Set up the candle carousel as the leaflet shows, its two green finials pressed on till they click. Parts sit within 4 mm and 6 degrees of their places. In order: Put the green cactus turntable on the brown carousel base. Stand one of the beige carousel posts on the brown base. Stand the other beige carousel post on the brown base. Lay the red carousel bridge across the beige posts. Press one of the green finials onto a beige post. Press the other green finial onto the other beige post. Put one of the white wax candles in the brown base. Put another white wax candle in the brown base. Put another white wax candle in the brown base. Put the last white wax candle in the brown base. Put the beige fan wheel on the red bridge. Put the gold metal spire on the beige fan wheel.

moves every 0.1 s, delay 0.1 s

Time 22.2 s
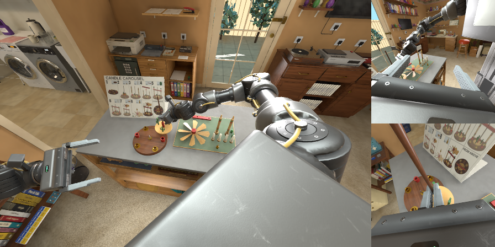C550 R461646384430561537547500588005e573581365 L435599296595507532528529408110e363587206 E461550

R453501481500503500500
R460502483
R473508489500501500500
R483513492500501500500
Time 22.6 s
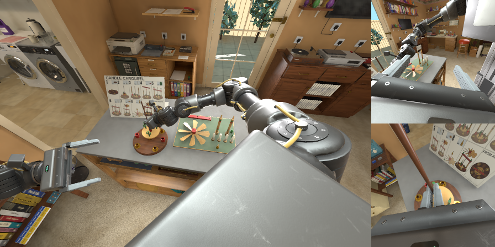C550 R443647377431561539549500587005e555586366 L435599296595507532529529408110e363587206 E461550

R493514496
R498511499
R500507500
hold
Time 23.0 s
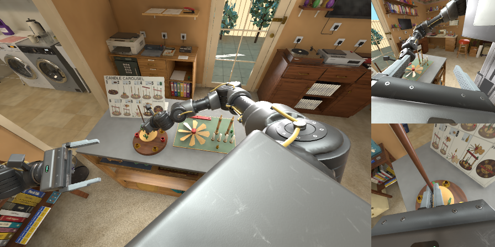C550 R440652376431561540550500586005e549590364 L435599296595507532528529408110e363587206 E461550

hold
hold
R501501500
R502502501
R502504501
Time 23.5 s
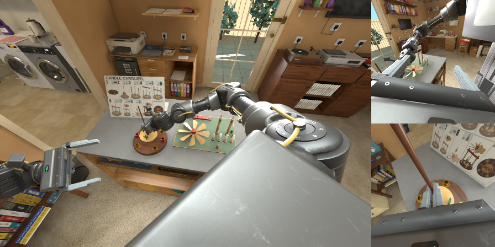C550 R440653376431561540550500586005e549591364 L435599296595507532529529409110e363587206 E461550

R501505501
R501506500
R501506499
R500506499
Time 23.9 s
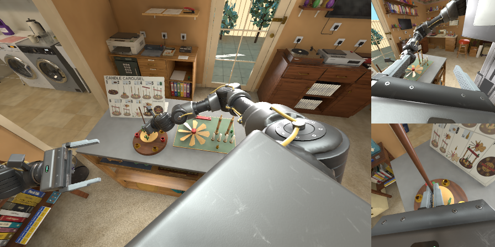C550 R440655376431561540550500586005e549592364 L435599296595507532529529408110e363587206 E461550

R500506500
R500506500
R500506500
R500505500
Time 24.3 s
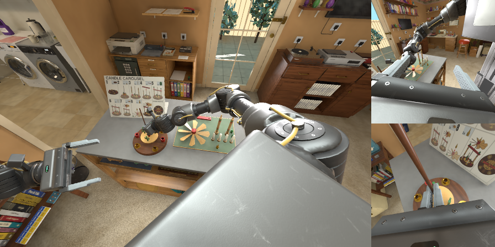C550 R440658376431561540550500586005e549593363 L435599296595507532529529408110e363587206 E461550

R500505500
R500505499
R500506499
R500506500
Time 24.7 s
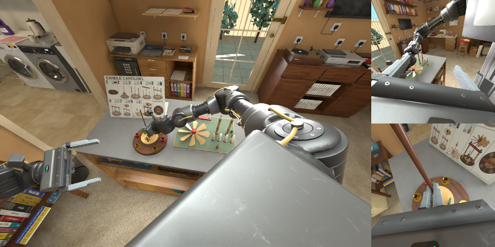C550 R440660376431561540550500587005e548594362 L435599296595507532529529409110e363587206 E461550

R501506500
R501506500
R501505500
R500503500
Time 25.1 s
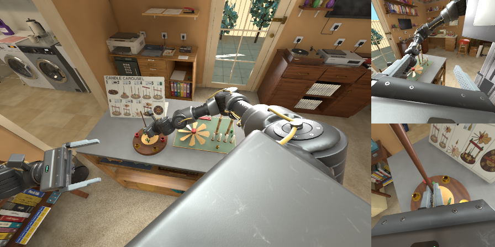C550 R440662376431561540550500586005e548596362 L435599296595507532529529408110e363587206 E461550

hold
hold
hold
R500500500500500500531
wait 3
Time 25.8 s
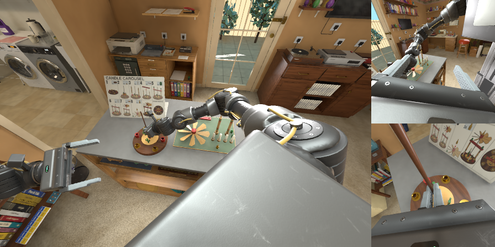C550 R440663376431561540550500586013e548596362 L435599296595507532529529408110e363587206 E461550

hold
hold
R501499500
R504496498
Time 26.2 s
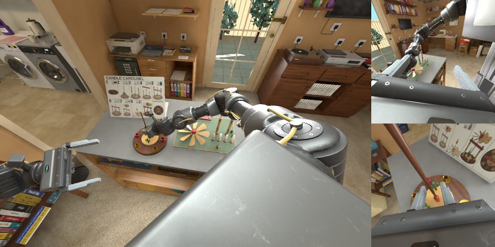C550 R440663376431561540550500586036e548596362 L435599296595507532529529409110e363587206 E461550

R508493496
R512489492
R517485490500500500504e515490505
R525483490500502499500
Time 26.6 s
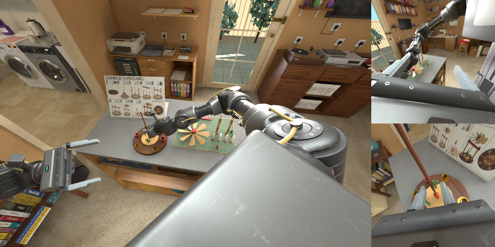C550 R444659374431561540550500586036e551595362 L435599296595507532529529408110e363587206 E461550

R532483491500505499500
R540488496499509498500
R547494502498513497500
R553498506497517497500
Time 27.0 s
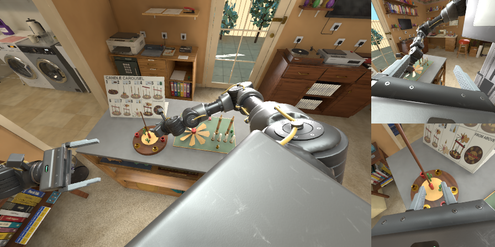C550 R461653372438563547560500580040e565589363 L435598296595507532528529409110e363587206 E461550

R557499508497519496500
R558499508496519496500
R560499509495519496500
R561499509495519496500e524482498
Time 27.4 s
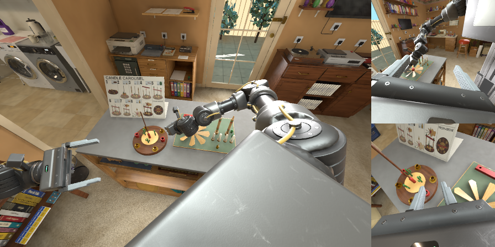C550 R484652375455569557578500562040e577585362 L435598296595507532529529408110e363587206 E461550

R560499509494519496500
R560499509494519496500
R560500510493519496500
R560501509493519496500
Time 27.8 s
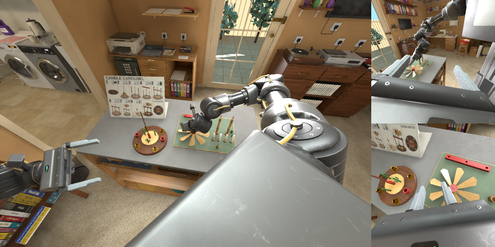C550 R504652378471574560590501543040e583580362 L435598296595507532529529409110e363587206 E461550

R560501508493519497500
R558502506494519497500
R558502504495520498500
R555502502495520498500
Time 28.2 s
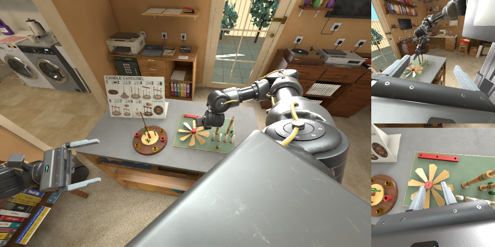C550 R528652381488580559598500519040e591574360 L435598296595507532528529408110e363587206 E461550

R553502501495519499500
R545502500497517499500
R537503500498514499500
R527507503498510500500
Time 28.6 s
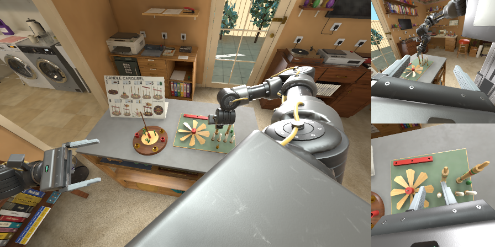C550 R547652381503583556600500494040e600569356 L435598296595507532528529409110e363587206 E461550

R519511506499507500500
R511512507500504500500
R504509506
R501505503
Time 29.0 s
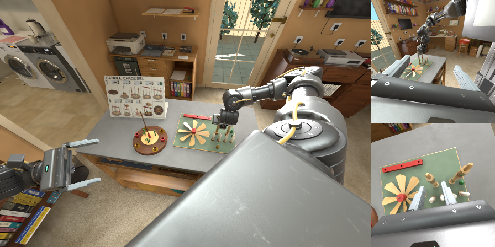C550 R554657384508584554599500485040e604568353 L435598296595507532529529408110e363587206 E461550

hold
hold
R500500500
hold
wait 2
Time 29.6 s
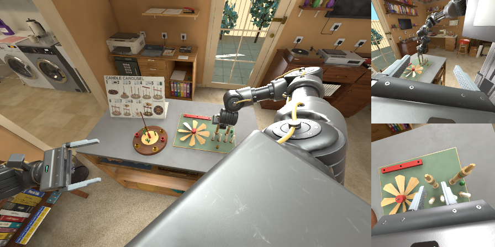C550 R554657384508584554599500486040e604568353 L435598296595507532529529409110e363587206 E461550

R500504502499500500500
R500508504
R501514508
R502517511
R502517511
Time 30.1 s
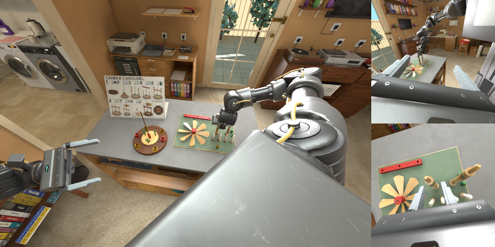C550 R554660386508584554599500486040e604569353 L435598296595507532529529409110e363587206 E461550

R501514509
R501510506e498501501
R501506504e498498502
R500503502e499499501
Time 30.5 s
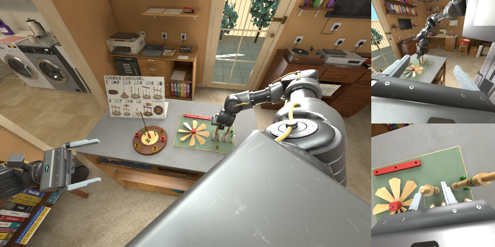C550 R555667389508584553599499486040e603571353 L435598296595507532529529408110e363587206 E461550

hold
R500500500
R500499500500500500468
hold
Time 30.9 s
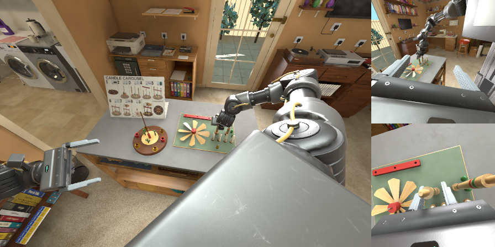C550 R555667390508584553599500486040e603571353 L435598296595507532529529408110e363587206 E461550

hold
hold
hold
hold
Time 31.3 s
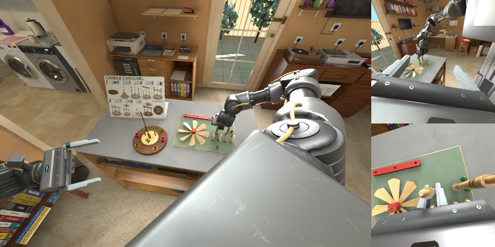C550 R555667390508584553599500486014e603571353 L435598296595507532528529408110e363587206 E461550

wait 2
R500494500
R500488500501501501500
R500483500
R499482499500500500500
R495480500500499500500
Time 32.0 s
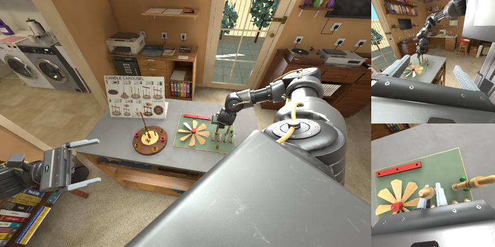C550 R555663390508584554599501485014e605568353 L435598296595507532528529408110e363587206 E461550

R488481502500498500500
R476484503500495500500
R463488505500493500500
R452490506500491499500
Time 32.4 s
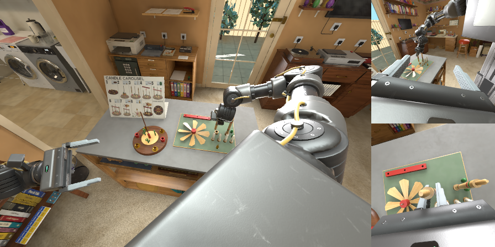C550 R548655391505584554599501490014e600569356 L435598296595507532528529409110e363587206 E461550

R445490507500490499500
R442489507500489500500
R442489507500489500500
R443489506500489500500
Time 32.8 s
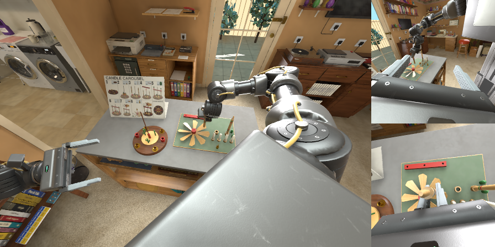C550 R527651393498584554600500504014e584572363 L435598296595507532529528408110e363587206 E461550

R443488506500489500500e458499515
R443488505500489500500e457492514
R442487504500490501500e455488512
R443487502500491500500e454485511
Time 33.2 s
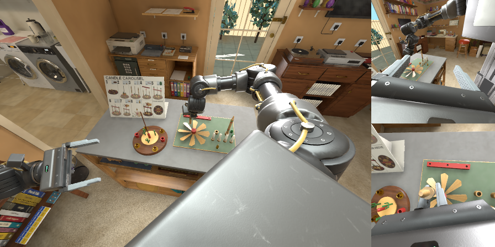C550 R503647395489584553598500519014e566570369 L435598296595507532528529409110e363587206 E461550

R443486500500492500500e453486509
R443485498500493500500e450484506
R445485496500494500500e450483503
R444483494500495501500e449480500
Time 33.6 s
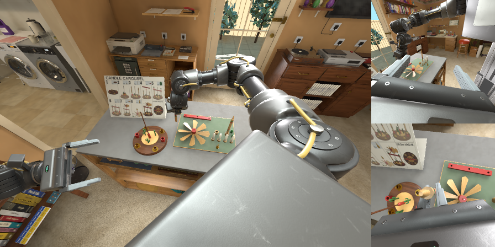C550 R483642395484584552596500529014e551566371 L435599296595507532528529408110e363587206 E461550

R445482492500496500500e447478497
R446481490500497500500e447476494
R447481489e446475489
R449482488e449482487
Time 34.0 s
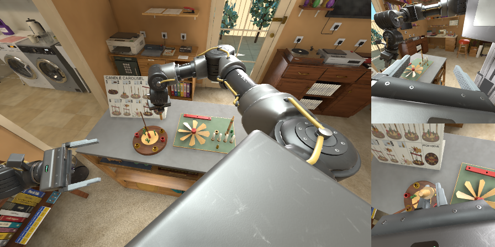C550 R461635392481584551594500534014e530557370 L435598296595507532528529408110e363587206 E461550

R451483487e450481483
R454488486e453485481
R457492487e458491480
R463499488
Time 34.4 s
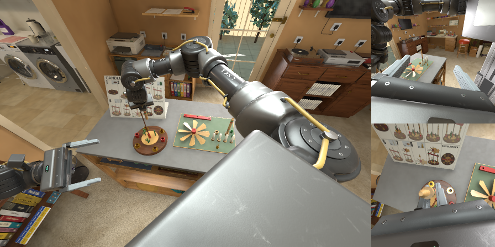C550 R439629387481584551594500535014e506549361 L435599296595507532528529408110e363587206 E461550

R467505490
R473512492
R477518492
R482526493
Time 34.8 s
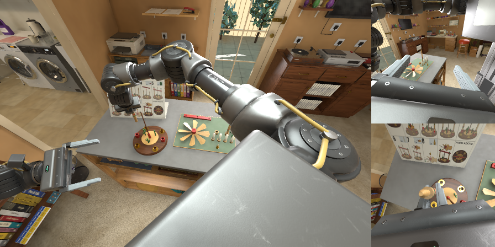C550 R427630383481584551594500534014e497552356 L435599296595507532529529409110e363587206 E461550

R487530494
R493535496501501500500
R497538497
R499537498
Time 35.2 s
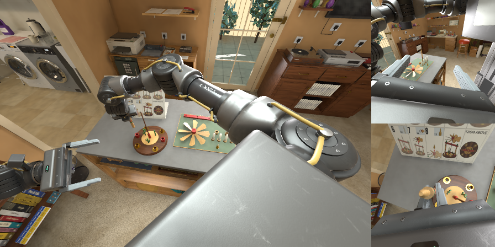C550 R421644381482584551594500534014e489563349 L435599296595507532529529409110e363587206 E461550

R500531499
R500522499
R501513499
R500505500
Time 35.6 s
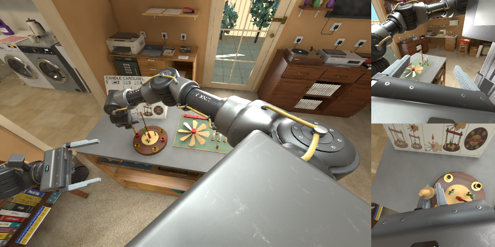C550 R421655380482584551594500534014e488569347 L435599296595507532529529408110e363587206 E461550

R500502500
R500501500
hold
hold
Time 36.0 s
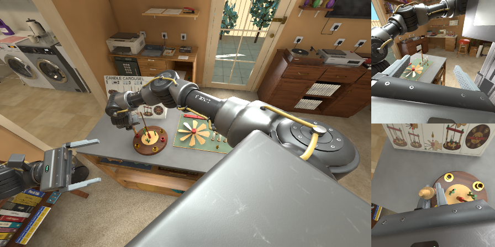C550 R421657380482584552594500534014e488570347 L435599296595507532529529409110e363587206 E461550

hold
hold
hold
R501499500
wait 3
R500501500499500500500
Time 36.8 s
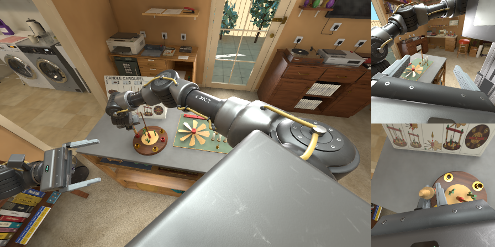C550 R421657380482584551594500534014e488570347 L435599296595507532529529408110e363587206 E461550

R500503501
R501504501
R501505500
R501506500
